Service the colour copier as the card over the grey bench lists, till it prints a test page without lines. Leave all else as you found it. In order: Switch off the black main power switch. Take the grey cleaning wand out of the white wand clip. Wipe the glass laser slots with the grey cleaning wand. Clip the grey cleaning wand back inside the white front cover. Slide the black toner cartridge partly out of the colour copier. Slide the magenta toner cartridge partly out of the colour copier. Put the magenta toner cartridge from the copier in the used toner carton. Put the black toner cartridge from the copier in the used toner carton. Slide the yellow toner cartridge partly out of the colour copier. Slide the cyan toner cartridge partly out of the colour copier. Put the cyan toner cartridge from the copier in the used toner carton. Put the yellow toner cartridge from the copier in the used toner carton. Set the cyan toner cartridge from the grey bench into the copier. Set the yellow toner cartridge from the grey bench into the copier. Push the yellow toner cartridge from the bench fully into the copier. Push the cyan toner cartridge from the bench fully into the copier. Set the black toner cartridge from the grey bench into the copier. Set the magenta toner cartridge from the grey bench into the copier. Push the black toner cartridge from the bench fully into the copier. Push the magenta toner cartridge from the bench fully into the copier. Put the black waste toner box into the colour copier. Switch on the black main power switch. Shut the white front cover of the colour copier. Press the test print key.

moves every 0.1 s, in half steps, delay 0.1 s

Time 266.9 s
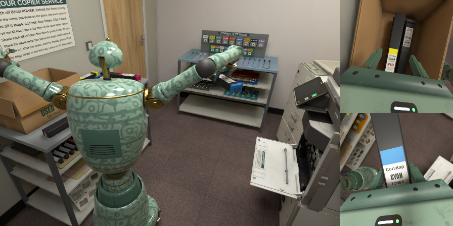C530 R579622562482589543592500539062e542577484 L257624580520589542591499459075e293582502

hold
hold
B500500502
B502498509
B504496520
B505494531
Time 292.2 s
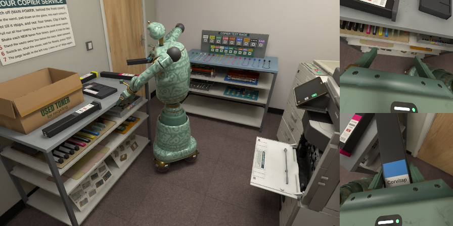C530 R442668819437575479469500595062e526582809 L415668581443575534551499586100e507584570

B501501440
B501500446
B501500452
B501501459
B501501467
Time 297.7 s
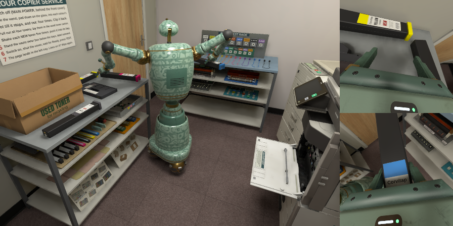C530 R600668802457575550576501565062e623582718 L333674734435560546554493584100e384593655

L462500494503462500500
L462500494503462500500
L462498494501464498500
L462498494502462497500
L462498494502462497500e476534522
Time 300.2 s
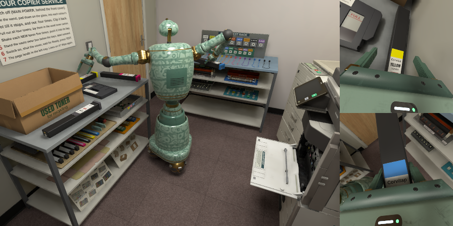C530 R600668802457575550576500565062e624582718 L295667727459573446411482542100e365635702

hold
L500498500500500500500
hold
hold
L489526492
L478552483
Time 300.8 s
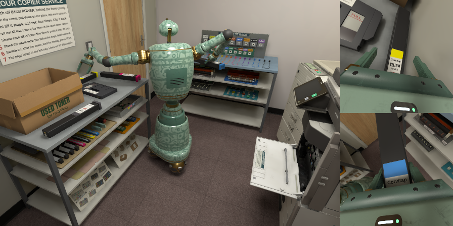C530 R600668802457575550576501565062e624582718 L295666727459573445411482542100e365635703

L473568482
L472570484
L477566487
L482556494
L487540498
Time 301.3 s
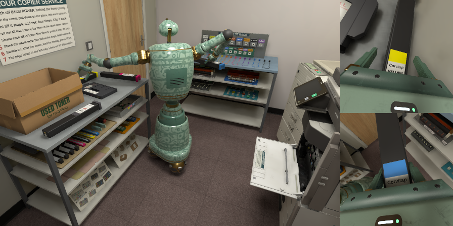C530 R600668802457575550576501565062e624582718 L289683723460573445411482541100e366639706

L491526498
L497514498
hold
hold
L498502499500500500460
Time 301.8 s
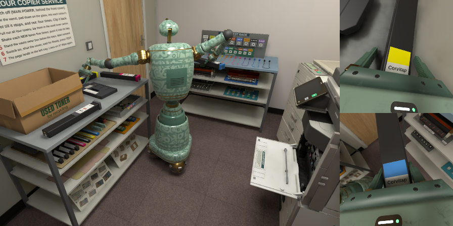C530 R600668802457575550576501565062e624582718 L287690723459573445411482542100e367642710

L498502499502500501460
L498500499502500501460
L500500497500500500490
L498504499500500500490
L496506499502502501490
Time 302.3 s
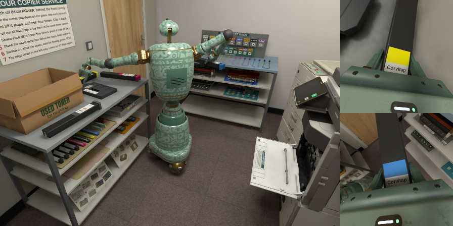C530 R600668802457575550576501565062e624582718 L287689722460573445411482541063e367641710

L496506499500502503490
L496506499500500503490
hold
hold
hold
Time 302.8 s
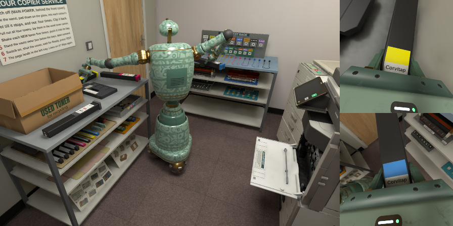C530 R600668802457575550576501565062e624582718 L287689722460573445411483542062e367641710

L496490499
L497470500
L500432497
L509406494500504500500e489464464
L528414486498516499500e487456418
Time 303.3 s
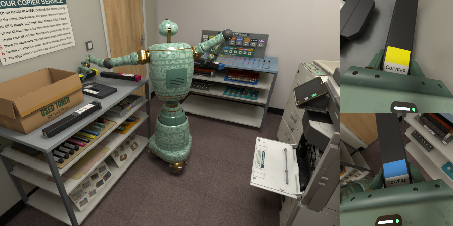C530 R600668802457575550576500565062e623582718 L287681723459573445411482542062e366639707

L547440475496528499500
L557468471491534498500
L562484472490534497500
L561490476492534497500
L556492480492534497500
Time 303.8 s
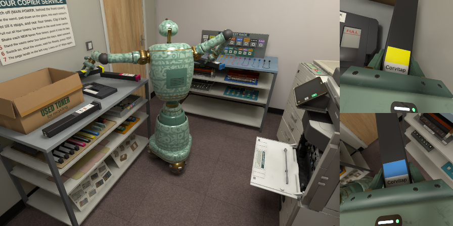C530 R600668802457575550576500565062e623582718 L301671717446571456427486567062e365622681

L552492482493534500500
L548494486493532500500
L546494489493534500500
L543494493494534501500
L539494495496534502500
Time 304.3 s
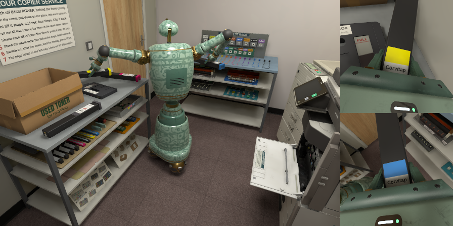C530 R600668802457575550576500565062e623582718 L314670713434570472454491588062e373603667

L538496496496534502500
L536496499496532502500
L535496504496534502500
L532496507498534503500
L531496509498532503500
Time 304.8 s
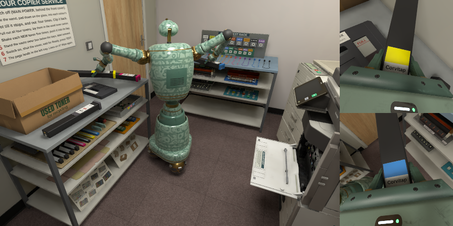C530 R600668802457575550576500565062e623582718 L324670714427568495487493599062e380595658

L531496509498534503500
L530498510499534502500e523494473
L529498512499532502500
L528496513499534502500
L528498513499534502500
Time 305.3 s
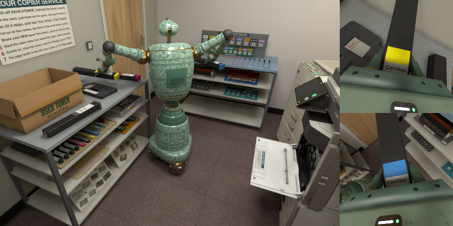C530 R600668802457575550576500565062e624581718 L332670718428567519521495598062e387591651

L526496515500534503500
L526496515500534503500
L526496515499532502500
L528496516499532502500
L528496516500534500500
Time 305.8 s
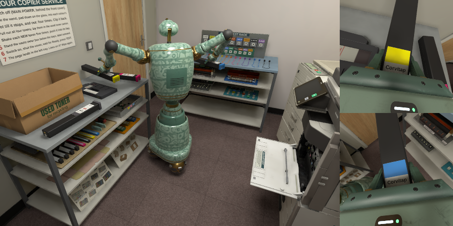C530 R600668802457575550576500565062e624581718 L339671723439567542553496584062e393589646

L526496515500534500500
L526496515500534500500
L528496516497534500500
L528494516497532500500
L529494515500532500500
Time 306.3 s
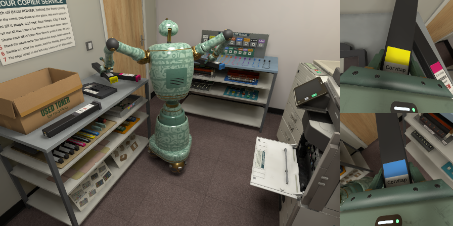C530 R600668802457575550576500565062e624581718 L347671728457568559579497561062e396585646

L529494515500534500500
L530494513497534500500
L532494511497534500500
L533492513497534500500
L532492511497532500500
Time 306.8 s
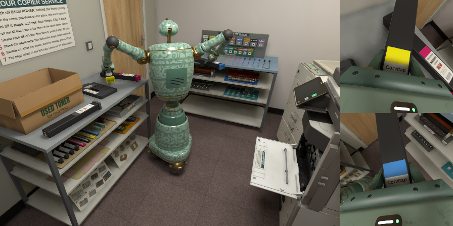C530 R600668802457575550576500565062e624581718 L355670732480570568595497530062e396582649

L533494510496534502500
L534492508496534502500e496484522
L537490508494534501500e496482525
L536490505494532501500e498486519
L528492503497524500500e498492513
